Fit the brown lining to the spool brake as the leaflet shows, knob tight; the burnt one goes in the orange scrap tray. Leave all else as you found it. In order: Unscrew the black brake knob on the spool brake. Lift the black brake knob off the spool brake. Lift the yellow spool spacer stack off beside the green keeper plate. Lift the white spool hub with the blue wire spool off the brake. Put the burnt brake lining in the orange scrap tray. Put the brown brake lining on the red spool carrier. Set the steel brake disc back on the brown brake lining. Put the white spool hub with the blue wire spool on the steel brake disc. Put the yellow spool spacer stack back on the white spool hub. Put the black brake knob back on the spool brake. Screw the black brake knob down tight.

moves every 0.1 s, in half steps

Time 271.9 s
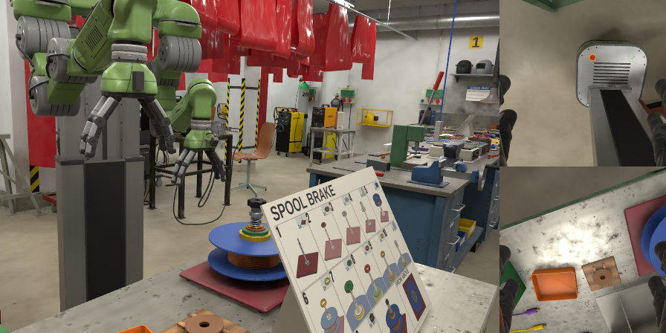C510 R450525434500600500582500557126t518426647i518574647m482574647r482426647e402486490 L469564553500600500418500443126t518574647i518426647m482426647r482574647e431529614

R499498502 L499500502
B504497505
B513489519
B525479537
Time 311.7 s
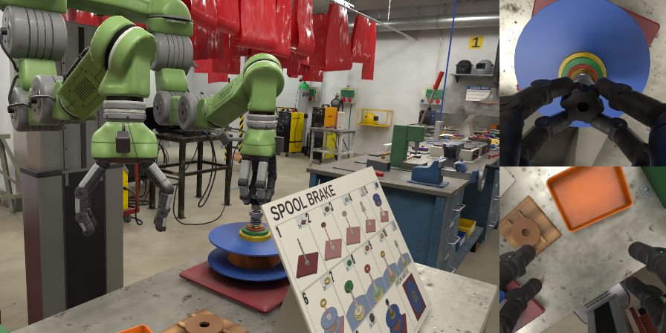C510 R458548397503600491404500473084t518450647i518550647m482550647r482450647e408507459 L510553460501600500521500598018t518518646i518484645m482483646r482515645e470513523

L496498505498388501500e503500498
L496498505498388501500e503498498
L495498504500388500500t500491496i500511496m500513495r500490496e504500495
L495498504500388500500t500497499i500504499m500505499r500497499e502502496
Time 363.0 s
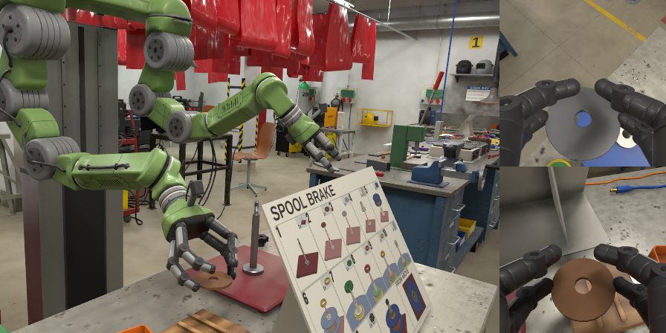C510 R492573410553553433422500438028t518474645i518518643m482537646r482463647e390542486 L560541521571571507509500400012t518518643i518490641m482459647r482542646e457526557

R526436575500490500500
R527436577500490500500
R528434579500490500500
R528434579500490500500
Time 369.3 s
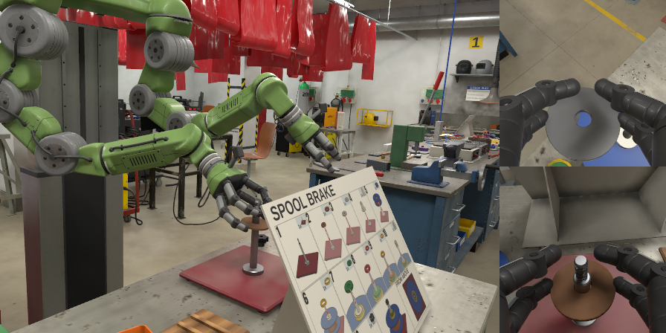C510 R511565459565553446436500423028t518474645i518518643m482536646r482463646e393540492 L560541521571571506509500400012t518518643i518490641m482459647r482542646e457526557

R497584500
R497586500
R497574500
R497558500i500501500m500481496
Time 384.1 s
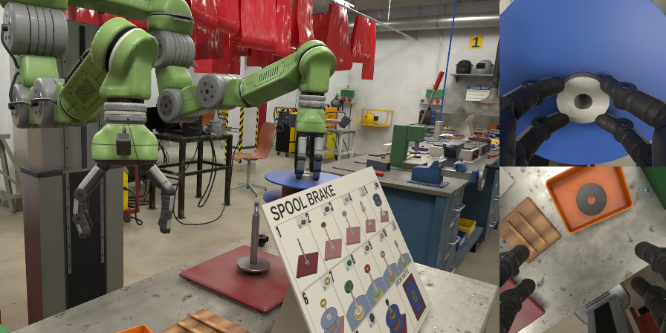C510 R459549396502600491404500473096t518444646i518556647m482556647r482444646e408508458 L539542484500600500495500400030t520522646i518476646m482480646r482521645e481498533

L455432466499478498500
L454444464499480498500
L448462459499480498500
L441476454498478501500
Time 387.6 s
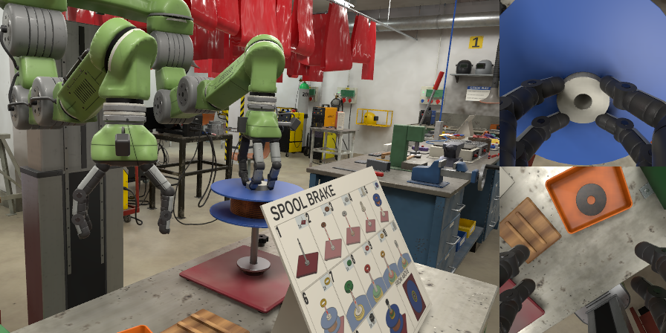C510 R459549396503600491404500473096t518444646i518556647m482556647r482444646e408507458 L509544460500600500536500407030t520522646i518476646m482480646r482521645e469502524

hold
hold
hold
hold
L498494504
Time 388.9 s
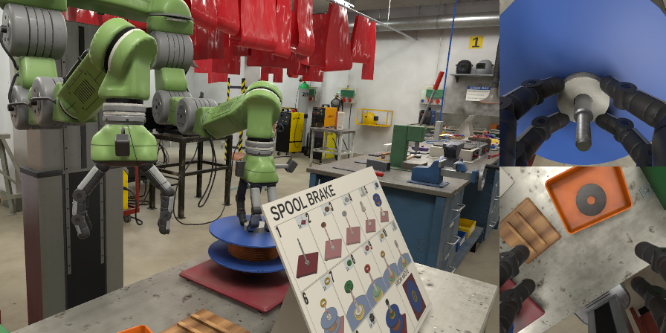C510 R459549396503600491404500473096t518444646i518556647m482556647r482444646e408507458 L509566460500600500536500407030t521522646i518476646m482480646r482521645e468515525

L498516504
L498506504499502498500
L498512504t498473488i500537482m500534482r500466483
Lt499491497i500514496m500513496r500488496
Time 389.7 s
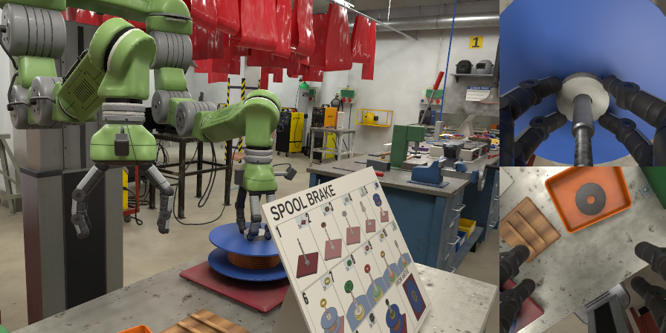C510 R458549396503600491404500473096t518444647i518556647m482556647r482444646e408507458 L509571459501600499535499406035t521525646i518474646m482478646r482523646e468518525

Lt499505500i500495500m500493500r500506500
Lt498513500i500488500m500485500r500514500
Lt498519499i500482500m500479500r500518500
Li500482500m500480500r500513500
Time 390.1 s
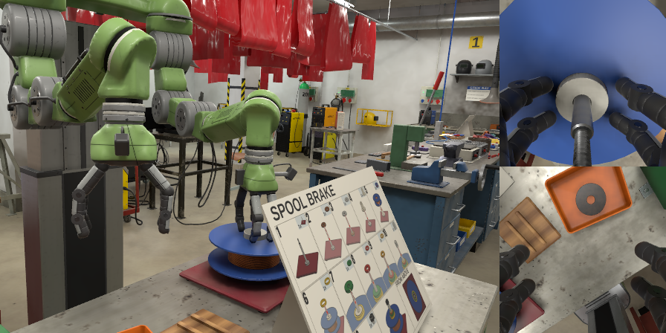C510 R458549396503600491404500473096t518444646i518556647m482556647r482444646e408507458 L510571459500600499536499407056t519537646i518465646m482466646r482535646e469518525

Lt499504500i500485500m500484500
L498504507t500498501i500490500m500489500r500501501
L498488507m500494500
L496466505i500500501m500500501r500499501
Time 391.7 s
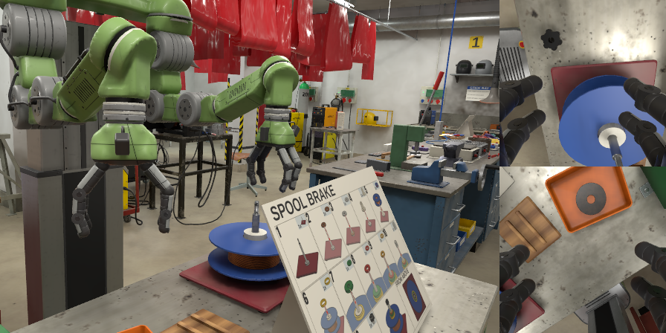C510 R458549396503600491404500473096t518444646i518556647m482556647r482444646e408507458 L520551491500600499573499432074t519545647i518455647m482455647r482545647e467512543

L530552592503462500500i500498500r500502500
L529552590500460500500t500502500i500498500m500498500r500502500
L528550589500460500500t500502500r500502500
L526550590502462499500t500502500i500498500m500498500r500502500
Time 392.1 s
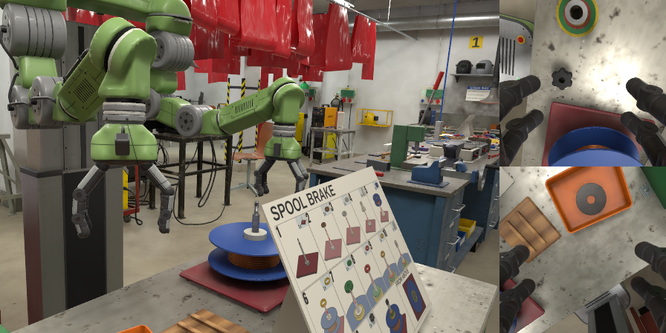C510 R458549396503600491404500473096t518444646i518556647m482556647r482444646e408507458 L528563513500600499591500459078t519547647i518453647m482453647r482547647e465521553

L526548590502462499500t500502500r500502500
L524546584500464500500i500498500e495522526
L521536566503472500500
L513524545503480500500
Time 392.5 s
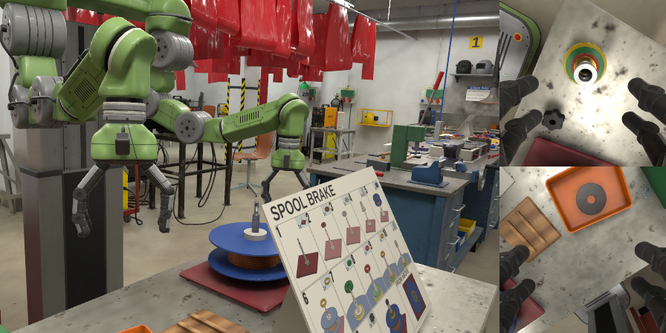C510 R458549397503600491404500473096t518444646i518556647m482556647r482444646e408507458 L533572529500600500598500482081t519549647i518451647m482452647r482548647e464526559

L507510522502490499500
L500502507
hold
hold
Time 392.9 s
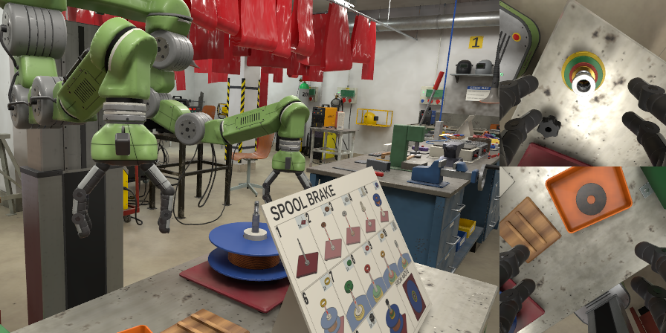C510 R458549396503600491404500473096t518444646i518556647m482556647r482444646e408507458 L533573530500600500599500484082t519549647i518451647m482452647r482548647e463527559

hold
hold
L500500500
hold
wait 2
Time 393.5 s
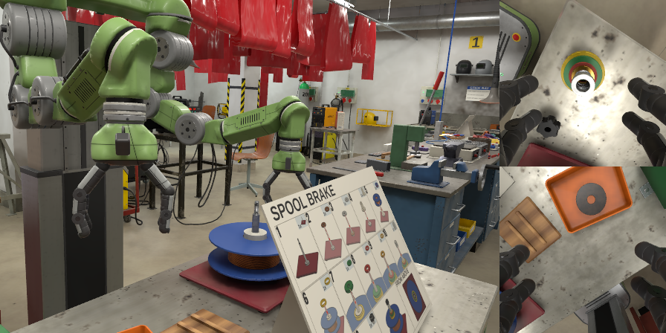C510 R458549396503600491404500473096t518444647i518556647m482556647r482444646e408507458 L534573530500600500599500484082t519549647i518451647m482452647r482548647e464527559

L498512501
L498530501t500498500i500502500m500501500r500499500
L500556500t500495500i500505500m500505500r500494500
L500576500t500498500i500501500m500501500r500498500
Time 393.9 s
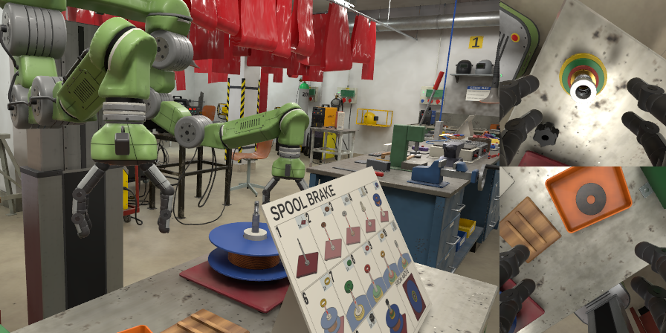C510 R458549396503600491404500473096t518444646i518556647m482556647r482444646e408507458 L534580530500600500599500484078t519547647i518453647m482453647r482547647e463530559

L499576498t500498500i500503500m500504500r500496500
L499562498t500501500i500500499m500499500r500501500
L498542501
L497524502499502498500t500499500i500502500m500502500r500497500
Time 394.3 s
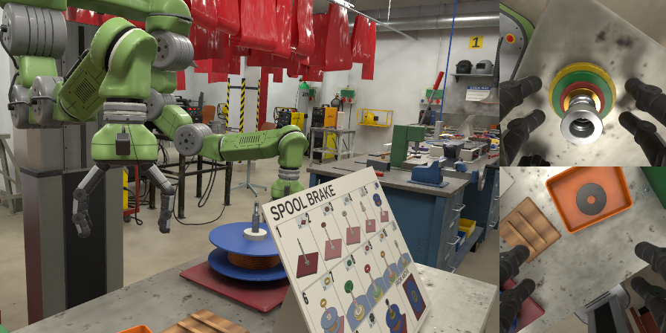C510 R459549396503600491404500473096t518444646i518556647m482556647r482444646e408507458 L534594530500600500599500484075t519546647i518455646m482454647r482545647e463536560

L498510501t500495500i500505500m500504500r500495500
L498502501499500498500t500493500i500508500m500507500r500493500
L498502501500498500500t500489500i500512500m500512500r500489500
L498502501500498500500t500489500i500510500m500512500r500489500
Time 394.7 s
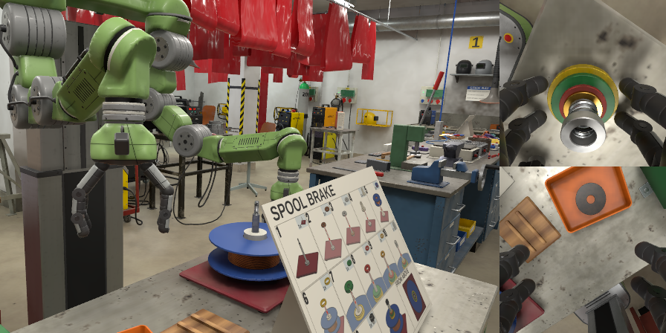C510 R458549396503600491404500473096t518444647i518556647m482556647r482444646e408507458 L534595530500600500599500484061t519539647i518462646m482458647r482539647e463536560

Lt500495500i500505500m500511500r500495500
Lt500501500i500499500m500505500r500495500
Lt500496499i500506499m500505499r500495499
Lt500488498i500516497m500514497r500485497
Lt500481496i500526494m500524494r500475493
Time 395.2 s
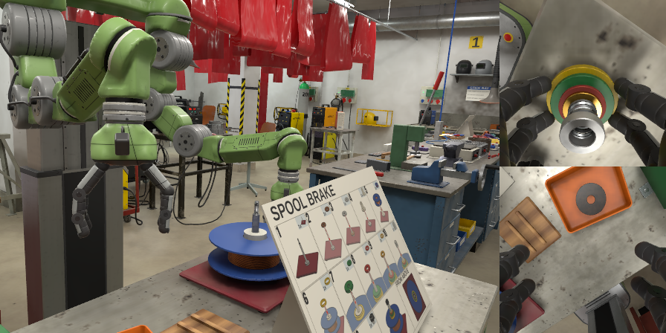C510 R458549396503600491404500473096t518444646i518556647m482556647r482444646e408507458 L534595530500600500599500484055t519535647i518464646m482465646r482533646e462536560

L498492501t500480495i500527493m500526493r500474492
L498482501i500527493r500475493
L499464498i500527493
L496452495
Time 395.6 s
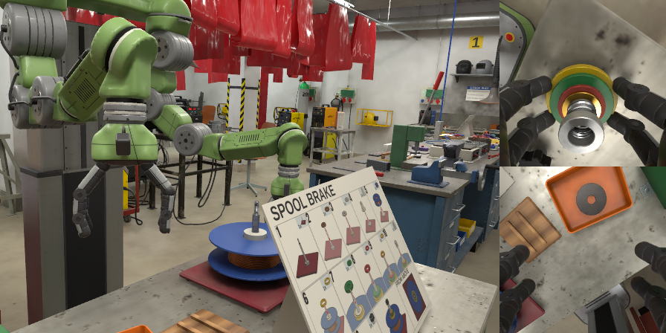C510 R459549396503600491404500473096t518444646i518556647m482556647r482444646e408507458 L534590529500600500599500484054t519534646i518464646m482466646r482532646e462535560

L491448482500494500500
L485452466500486500500
L481452450500480500500
L477448435500478500500
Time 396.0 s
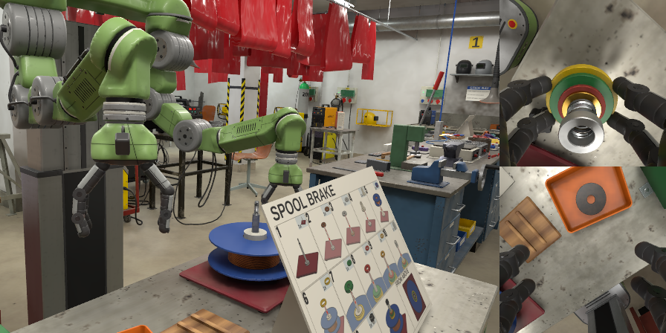C510 R458549396503600491404500473096t518444647i518556647m482556647r482444646e408507458 L531580521501600500600499496054t519534646i518464646m482466646r482532646e463532558

L475444429500476500500
L474442427501476502500
L474442427500476503500
L474442427498474501500
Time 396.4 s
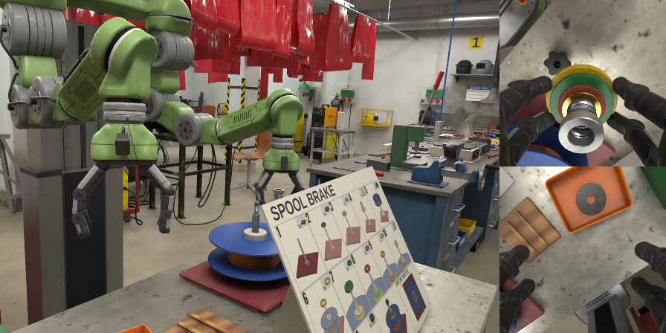C510 R458549396503600491404500473096t518444646i518556647m482556647r482444646e408507458 L525568505500600500599500514054t519534646i518464646m482466646r482532646e465527551

L474442427498474501500
L474442427498476501500
L475442429500476500500
L474444430500476500500
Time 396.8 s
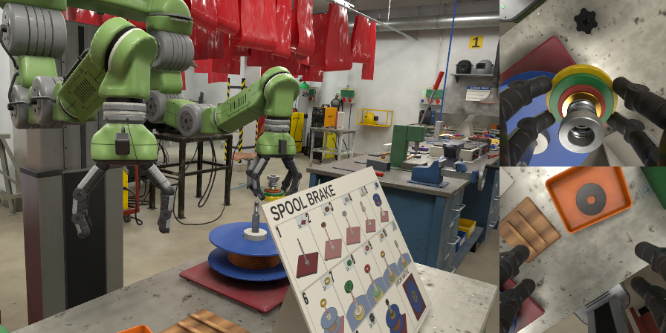C510 R458549396503600491404500473096t518444646i518556647m482556647r482444646e408507458 L521557491500600500595500530054t519534646i518464646m482466646r482532646e468520542

L474448430497476500500
L475456432497478500500
L472472429498478501500
L472486424498478501500
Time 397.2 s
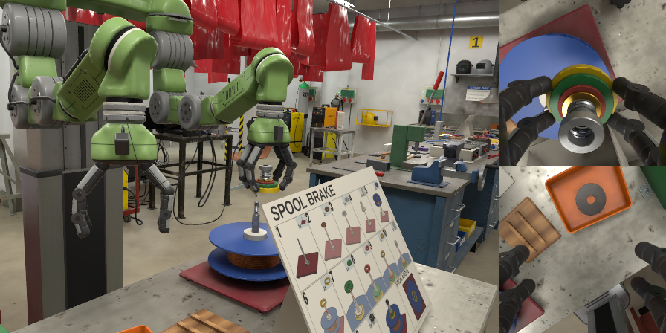C510 R458549396503600491404500473096t518444646i518556647m482556647r482444646e408507458 L514548473500600500588500548054t519534646i518464646m482466646r482532646e470513532

L474496427500480500500
L478498437499482498500
L482498456497486500500
L488498474497492500500
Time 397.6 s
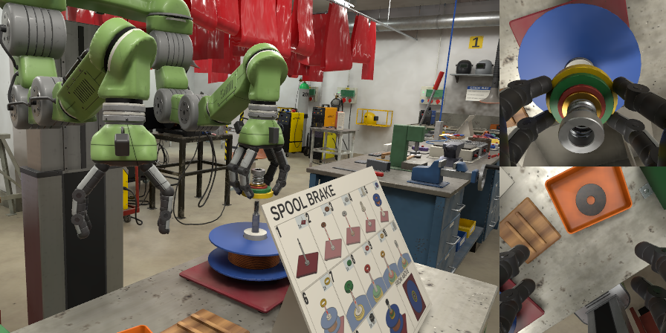C510 R458549396503600491404500473096t518444647i518556647m482556647r482444646e408507458 L510548460500600501581500559054t519534646i518464646m482466646r482532646e471513522

L494498492
hold
hold
hold
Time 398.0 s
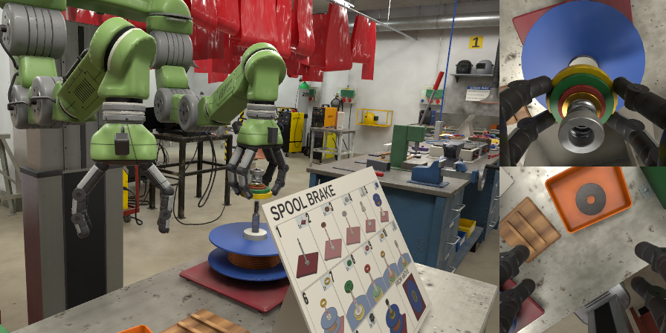C510 R458549396503600491404500473096t518444647i518556647m482556647r482444646e408507458 L510548459500600500581500559054t519534646i518464646m482466646r482532646e471513521

hold
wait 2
L499498506
Le496458508
hold
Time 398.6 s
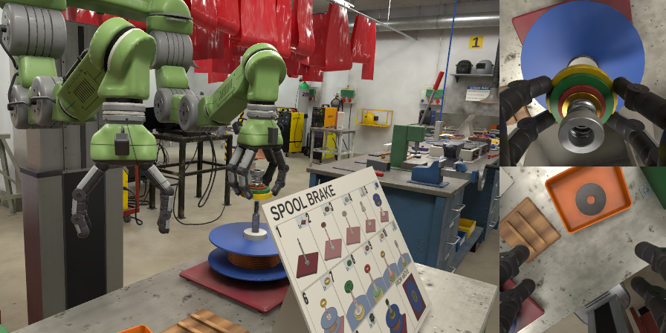C510 R458549396503600491404500473096t518444646i518556647m482556647r482444646e408507458 L510548460500600500581500559054t519534646i518464646m482466646r482532646e471513521

L500498503
hold
L501504502
L501514502
L502526503
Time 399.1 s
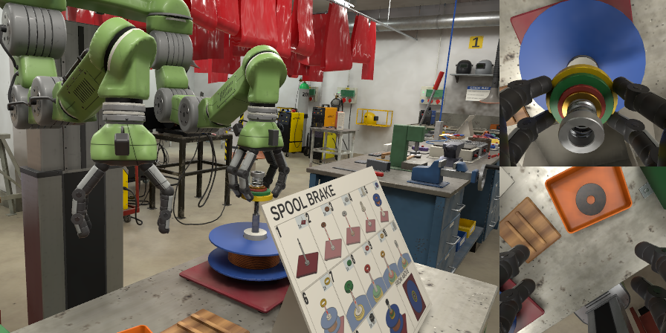C510 R458549396503600491404500473096t518444647i518556647m482556647r482444646e408507458 L510550459500600500581500559054t519534646i518464646m482466646r482532646e471515521

L502540503e500522503
L500546503e498520507
L500542503e496518505
L500538503
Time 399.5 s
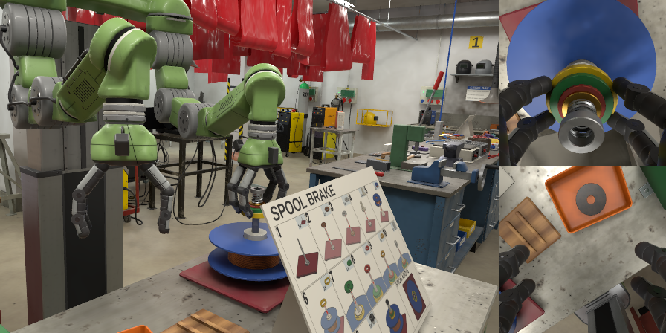C510 R458549396503600491404500473096t518444646i518556647m482556647r482444646e408507458 L511559459500600500581500559054t519534646i518464646m482466646r482532646e471519522

L500534503
L498530504
L497524502
L500516503
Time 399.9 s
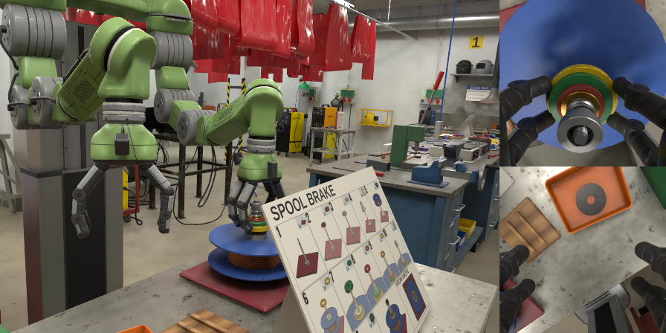C510 R458549396503600491404500473096t518444647i518556647m482556647r482444646e408507458 L510566459500600500581500559054t519534646i518464646m482466646r482532646e470523523

L500506503i501527493m501525494r501476494
hold
hold
hold
L498500504
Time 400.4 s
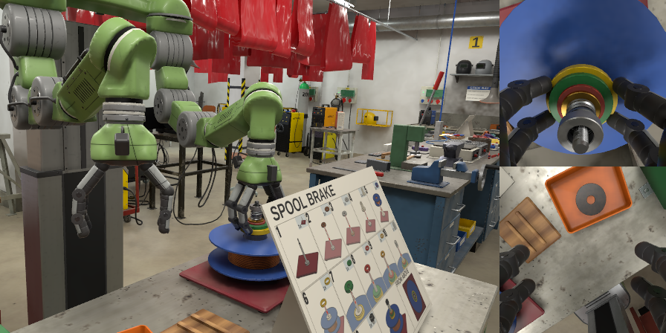C510 R458549396503600491404500473096t518444646i518556647m482556647r482444646e408507458 L510567459500600500581500559054t519534646i518464646m482466646r482532646e470524523

L498504504
L497508502
L498510501
L500510503500502500500
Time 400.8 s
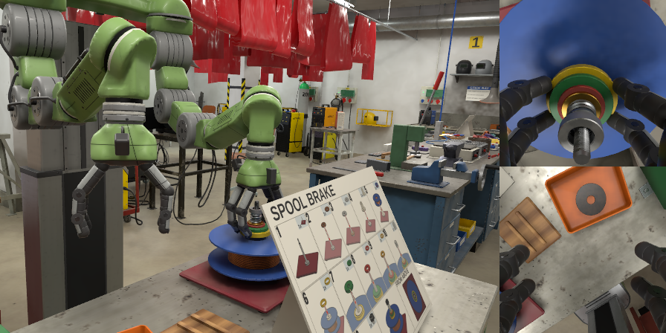C510 R458549396503600491404500473096t518444646i518556647m482556647r482444646e408507458 L510569459500600500581500559054t519534646i518464646m482466646r482532646e470525523

L500510503t499486497i501521496m501519496r501482496
L500506503t500495499i500507499m500507499r500494499
Lt500501500i500499500m500499500r500501500
Lt500501500i500499500m500499500r500501500
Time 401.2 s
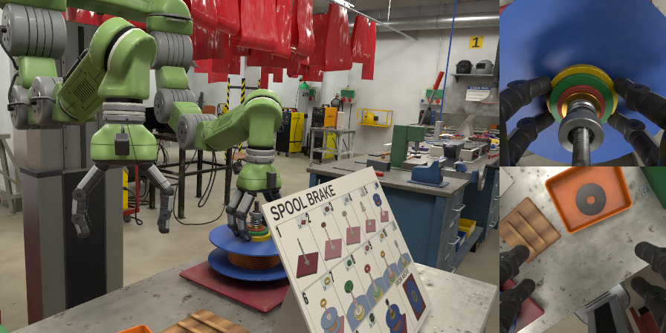C510 R458549396503600491404500473096t518444646i518556647m482556647r482444646e408507458 L510570459500600500581500558055t519535646i518464646m482465646r482533646e470526523

Lt500502500i500498500m500499500r500501500
L498498504500498500500t500502500i500498500m500498500r500502500
Lt500505500i500495500m500495500r500507500
Lt500510500i500489500m500489500r500513500
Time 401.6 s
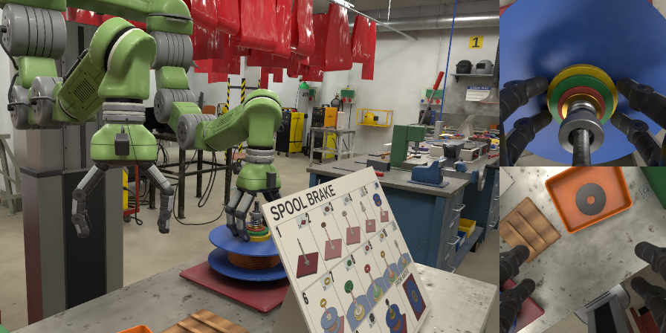C510 R458549396503600491404500473096t518444646i518556647m482556647r482444646e408507458 L510570459500600500581500559062t519538647i518460646m482462646r482536647e470526523

Lt500512500i500488500m500488500r500514500
Li500493500
hold
L500496503
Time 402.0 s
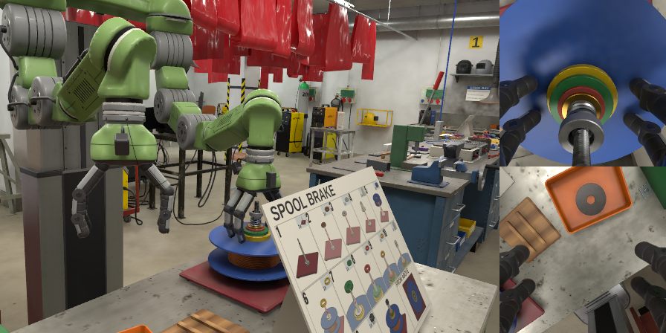C510 R458549396503600491404500473096t518444646i518556647m482556647r482444646e408507458 L510570459500600500581500559084t519550647i518450647m482451646r482550647e470526523

L500482503
L500462503
L498432501
L500410503
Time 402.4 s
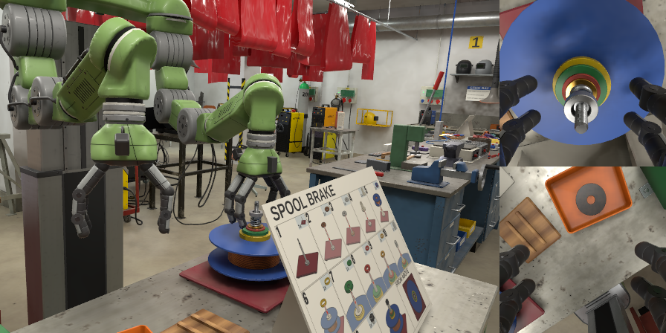C510 R458549396503600491404500473096t518444647i518556647m482556647r482444646e408507458 L510560459501600500581500559084t519550647i518450647m482450646r482550647e470522523

L498408507
L499422516500498500500t499497500i500502500m500503500r500497500
L503448538500486500500t499494500i500506500m500507500r500494500
L507474560501472502500t500496500i500502500m500502500r500498500
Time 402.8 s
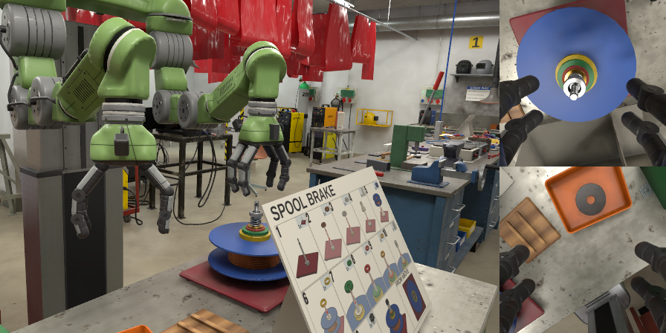C510 R458549396503600492404500473096t518444646i518556647m482556647r482444646e408507458 L510547463501600499578500562079t518547647i518452646m482453646r482547647e470512524

L508492576501464502500t501500500i500502500m500502500r500498500
L509502583501462502500t500496500i500508500m500508500r500491500
L509516583501462502500t500501500i500502500m500502500r500498500
L508528578501462502500t500497500i500505500m500505500r500495500
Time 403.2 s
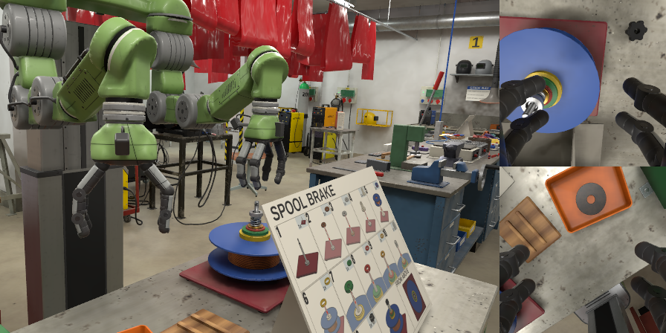C510 R458549396503600491404500473096t518444646i518556647m482556647r482444646e408507458 L513548481500600499556501583071t519545647i518458647m482458646r482542647e467513536

L506540570501462502500t500495500i500504500m500504500r500496500
L506552565503462500500t500492500i500505500m500505500r500495500
L506560562502462499500t500495500i500505500m500505500r500495500
L505562561500462500500t500495500i500505500m500505500r500495500
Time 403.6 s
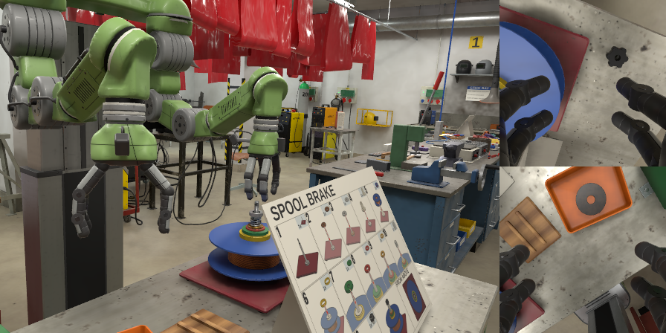C510 R458549396503600492404500473096t518444647i518556647m482556647r482444646e408507458 L514559495501600499530501595059t519538647i518463647m482463646r482537647e464523545

L507564560501462502500t500498500i500501500m500501500r500499500
L505564558501462502500t500494499i500508499m500508499r500492499
L503566552500464500500t500498500i500502500m500502500r500498500
L503566545502464499500t500495499i500507499m500507499r500493499
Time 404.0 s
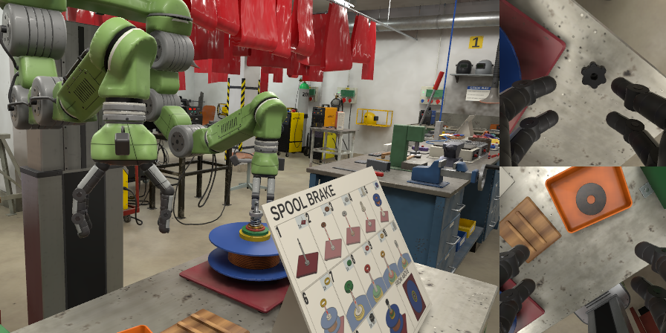C510 R458549396503600491404500473096t518444646i518556647m482556647r482444646e408507458 L516573506500600499503501600050t519533646i518468646m482468646r482532646e460536552

L502556530502470499500t500500501i500499500m500499500r500501500
L501542514500478500500
L499522506m500497501
hold
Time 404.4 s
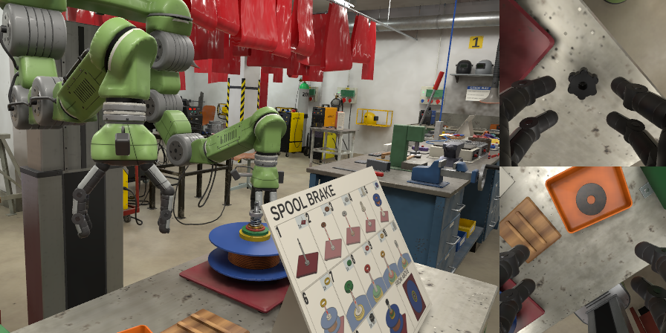C510 R458549396503600491404500473096t518444646i518556647m482556647r482444646e408507458 L516581509500600499489500599050t519533647i518467646m482467646r482532646e458543555

L498500501
hold
L498500501500498500500t500499500m500501500
L498502501500486500500i500501501r500499501
L498506501500476500500t500497500i500502501m500503500r500498501e502502499
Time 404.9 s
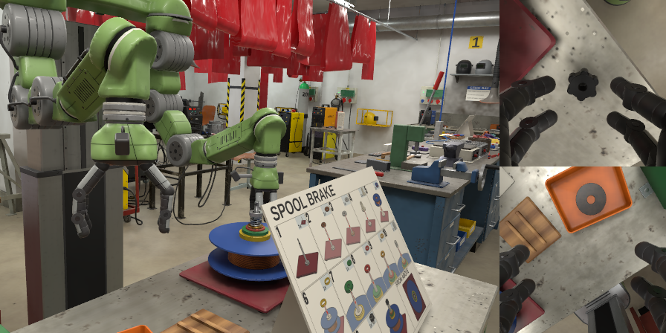C510 R458549396503600491404500473096t518444646i518556647m482556647r482444646e408507458 L516582509500600500483500598049t519532647i518467647m482467647r482532647e458543555

L498508501500470500500t500496499i500504500m500505499r500496500
L498510501500468500500t500492498i500510498m500510498r500490498
L498510501499466498500t500498500i500502500m500502500r500498500
L498510501499468498500i500501500m500500501r500499500
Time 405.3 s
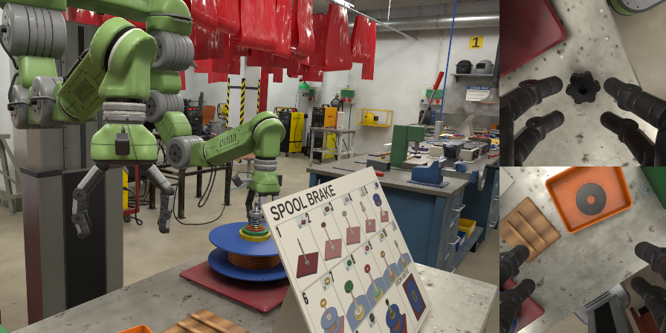C510 R458549396503600491404500473096t518444646i518556647m482556647r482444646e408507458 L516584509500600499459501591038t519527646i518473646m482474646r482526646e458545555

L498508501500470500500i500498501m500498501r500502501
L498512501500474500500t500499500r500500501
L498524501500486500500t500495499i500506499m500506499r500494499
L498536501500496500500t500498500i500502500m500501500r500499500
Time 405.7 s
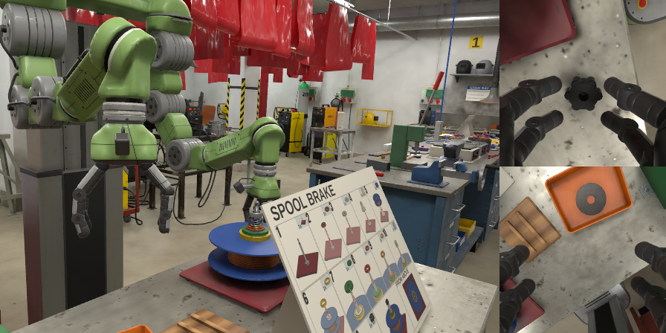C510 R458549396503600491404500473096t518444647i518556647m482556647r482444646e408507458 L516588509500600500446500584035t519525646i518475646m482475646r482525646e458547555

L500534503
L500522503499502498500t500498500i500501500m500502500r500498500
L498510501t500495500i500504500m500505500r500495500
L498502501t500492500i500507500m500507500r500492500
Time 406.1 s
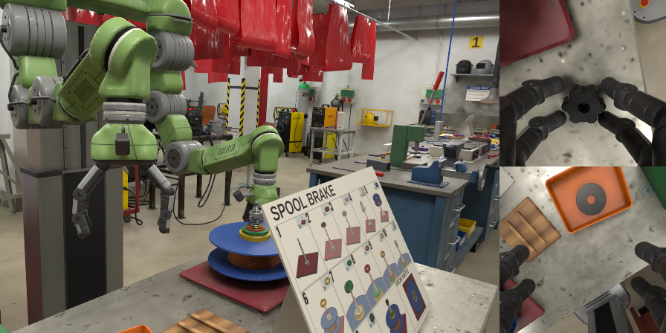C510 R458549396503600491404500473096t518444646i518556647m482556647r482444646e408507458 L516593509500600500447501585029t519522647i518477646m482477646r482522647e457549556

L500500503500498500500t500495500i500504500m500505500r500495500
Lt500495500i500504500m500505500r500495500
L498498501t500496500i500505500m500505500r500496500
Lt499500500m500499500r500499500
